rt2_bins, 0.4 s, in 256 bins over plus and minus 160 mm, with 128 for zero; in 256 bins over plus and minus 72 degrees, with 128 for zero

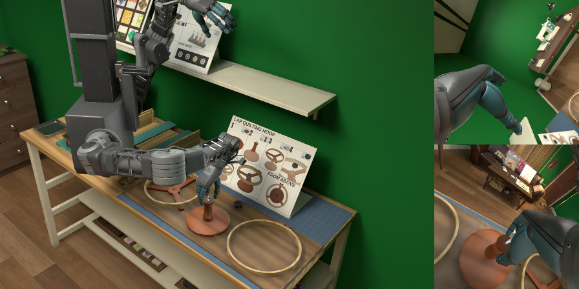R 425 -185 121, 0 0 -100, -68 -74 0, 33, tips 15 13 124, 15 80 125, 6 44 74, -10 41 66. L 436 -115 733, 56 4 -83, -58 73 -36, 96, tips 15 12 123, 21 -106 124, 4 -106 125, -13 -107 122. Base. Camera 520 -1416 1098, -5 86 -51, 100 7 3

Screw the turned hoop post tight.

0 128 128 128 128 128 128 188 128 132 128 128 123 128 128 128 128 128 128 128 128 128 128 128 128 128 0 128 128 128 128 128 128 128 128 128 128 128 128 128 128 128
